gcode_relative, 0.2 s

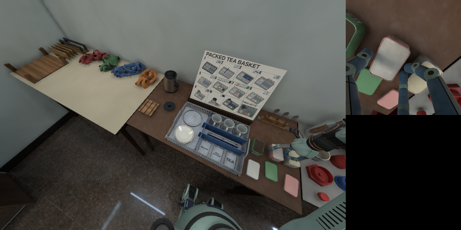R 470 -227 48, 0 0 -100, 14 -99 0, 45, tips 0 -71 147, 9 5 147, -8 5 147. Base. Head 28 58. Camera 34 243 698, 47 25 -85, 48 -88 0

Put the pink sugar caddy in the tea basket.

G91 G1 X-0.1 Y0.3 Z-5.7 A0.0 B0.0 C0.0 S44.7
